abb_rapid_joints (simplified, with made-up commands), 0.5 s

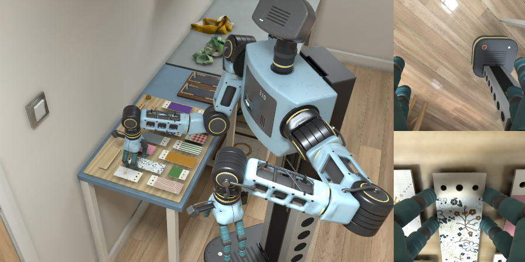R joints 14 -11 19 89 -15 -99 112, 455 -287 23, 0 0 -100, -66 -75 0, 45, tips 19 -30 131, 19 31 131, -19 31 131, -19 -31 131. L joints 152 79 -130 113 107 -105 122, 384 371 396, 0 0 -100, 0 -100 0, 112, tips 19 66 131, 19 -66 131, -19 -66 131, -19 66 131. Torso joints 789. Base. Camera 676 936 1288, -27 -69 -67, -94 35 2
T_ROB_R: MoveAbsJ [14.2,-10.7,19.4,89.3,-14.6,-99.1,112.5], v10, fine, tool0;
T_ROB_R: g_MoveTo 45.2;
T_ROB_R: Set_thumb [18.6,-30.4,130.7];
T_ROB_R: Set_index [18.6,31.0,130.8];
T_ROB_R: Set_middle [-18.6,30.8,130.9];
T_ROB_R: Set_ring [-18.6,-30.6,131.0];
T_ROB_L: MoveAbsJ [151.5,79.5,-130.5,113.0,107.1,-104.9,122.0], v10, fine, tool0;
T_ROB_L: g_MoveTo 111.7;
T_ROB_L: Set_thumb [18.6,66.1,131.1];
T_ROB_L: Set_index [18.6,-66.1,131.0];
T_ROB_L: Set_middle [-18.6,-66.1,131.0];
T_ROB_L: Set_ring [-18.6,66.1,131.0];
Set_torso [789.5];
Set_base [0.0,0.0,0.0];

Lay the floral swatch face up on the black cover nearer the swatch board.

T_ROB_R: MoveAbsJ [13.7,-10.4,19.9,97.1,-14.7,-106.1,110.0], v80, fine, tool0;
T_ROB_R: g_MoveTo 30.2;
T_ROB_R: Set_thumb [18.6,-18.2,128.0];
T_ROB_R: Set_index [18.6,11.2,126.0];
T_ROB_R: Set_middle [-18.6,11.1,125.9];
T_ROB_R: Set_ring [-18.6,-10.6,126.1];
T_ROB_L: MoveAbsJ [151.6,79.5,-130.5,113.1,107.1,-104.9,122.1], v10, fine, tool0;
Set_base [0.0,0.2,0.0];
